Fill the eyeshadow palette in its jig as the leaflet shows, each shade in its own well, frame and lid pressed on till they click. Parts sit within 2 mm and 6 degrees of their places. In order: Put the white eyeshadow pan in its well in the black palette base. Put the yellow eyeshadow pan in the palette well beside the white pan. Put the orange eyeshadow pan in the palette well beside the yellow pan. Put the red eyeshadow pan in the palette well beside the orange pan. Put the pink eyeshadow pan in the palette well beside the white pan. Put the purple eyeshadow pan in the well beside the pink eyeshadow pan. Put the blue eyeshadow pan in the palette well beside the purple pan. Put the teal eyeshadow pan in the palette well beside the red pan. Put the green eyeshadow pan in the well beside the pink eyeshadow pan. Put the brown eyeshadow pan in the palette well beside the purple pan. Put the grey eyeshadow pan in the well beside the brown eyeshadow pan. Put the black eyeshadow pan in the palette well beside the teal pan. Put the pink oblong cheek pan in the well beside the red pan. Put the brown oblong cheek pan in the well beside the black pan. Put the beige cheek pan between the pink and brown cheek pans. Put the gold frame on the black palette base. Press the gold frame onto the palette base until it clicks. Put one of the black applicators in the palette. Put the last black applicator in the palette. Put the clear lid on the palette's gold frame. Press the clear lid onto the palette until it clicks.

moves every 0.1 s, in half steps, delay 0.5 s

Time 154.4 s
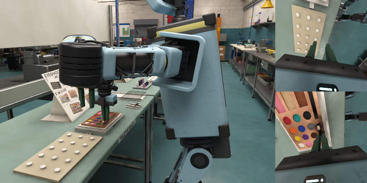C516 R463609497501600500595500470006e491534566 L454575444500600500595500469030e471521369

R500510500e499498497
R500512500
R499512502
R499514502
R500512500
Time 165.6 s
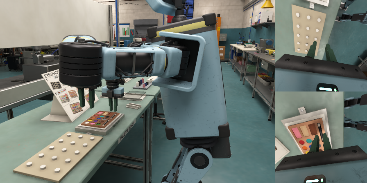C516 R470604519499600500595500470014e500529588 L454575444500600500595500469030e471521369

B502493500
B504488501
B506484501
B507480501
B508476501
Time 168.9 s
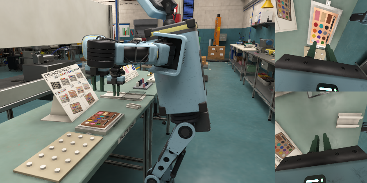C516 R468604584500600500596500472014e497529653 L454575508500600500596500471030e472521434

R529494560 L530520585
R537498578 L536530604
R543500587498500499500 L539532610503500499500e441504607
R547502592 L541534612e449506613
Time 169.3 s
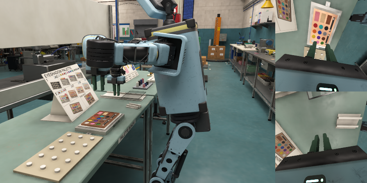C516 R469602586500600500596500472021e498527655 L455574511500600500596500471030e470521436

R547500592 L541534612503500499500e457514618
R545500590497502501500 L541534612e467520622
R544502592 L542534610e477522621
R544500592 L541534612503500499500e488522622
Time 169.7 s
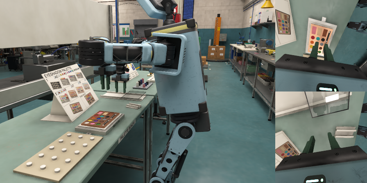C516 R477601602500600499596500472044e509526669 L462580532500600500596500471018e457522455

R547502592 L541534612e498524619
R547504592500500500500 L539536610503500499500e506526617
R545506590 L539536610503500499500e517528612
R544510589498500499500 L539540610503500499500e526530609
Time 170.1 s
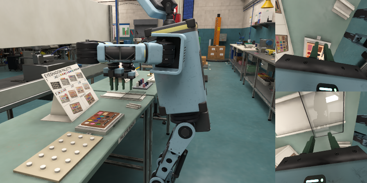C516 R486601622499600498596500471044e529525684 L471587556500600501596500471018e449526482

R542514588 L539542608503500499500e535530603
R538522576 L533548594e538534590
R529526560 L527550578e538532573
R519530537500500500500 L518548553
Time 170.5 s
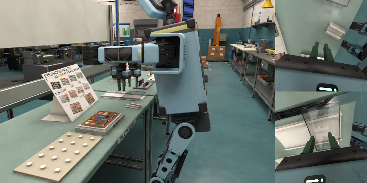C516 R496602642499600497596500471044e552526693 L480595580501600502596500471018e451531508

R509528518 L507540526
R501518506 L499524509
R500506500
hold
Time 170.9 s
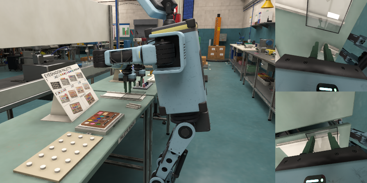C516 R504607658499600496596500471044e570528695 L488605601501600503596499471018e459538529

hold
hold
hold
hold
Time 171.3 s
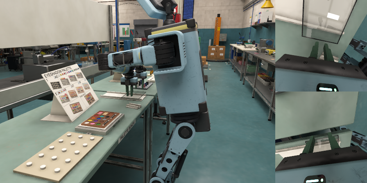C516 R506611661499600496596500471044e571529695 L488610605501600503596500471018e462542532

R495514497 L498516496502500501500
R492528494 L494532494
R492532494 L495536497
R494528494500502500500 L496530502
R497518493 L501520506
R498506492 L502506508
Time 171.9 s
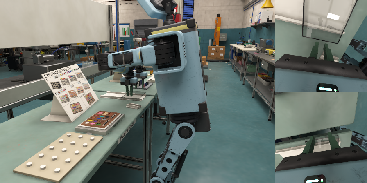C516 R505612660499600496596500471044e570529695 L488612605501600504596500471018e462542532

R497500491 L503500509
R496498485 L507498514
hold
hold
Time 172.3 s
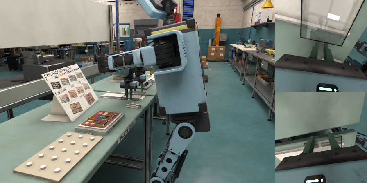C516 R504617659499600496595500470044e566530695 L487618604501600504596500471018e462546532

hold
hold
hold
hold
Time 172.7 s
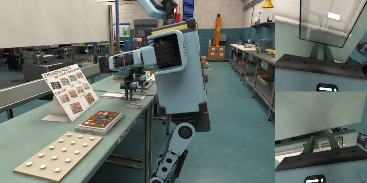C516 R504617659500600498595500470044e565530695 L487618605500600502596501471018e463546533

hold
R494482484 L507482512
R493464478 L504464505
R484456456 L495456482
R477462430e455486496 L487460455e465472448
R470470415 L481470439e462476434
R469478410 L478478435e467484427
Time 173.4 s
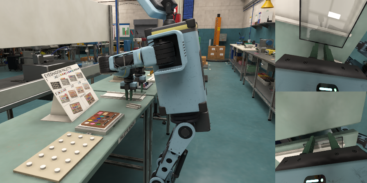C516 R504617659500600499595500470044e565530695 L487618605500600501596500471018e463545533

R467486408 L480484433e472488423
R468490407 L480488433e476488421
R468492407 L478490432
R468492407 L478492432
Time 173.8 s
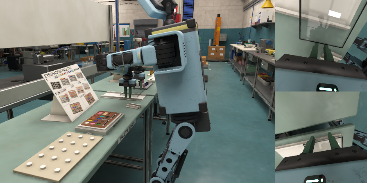C516 R500609648500600499595500470044e558528694 L484610594500600502596501471018e457540523

R468494407 L478494432
R468494407 L478496432
R467496408 L478496432
R468496407e423502446 L478496432e502486415
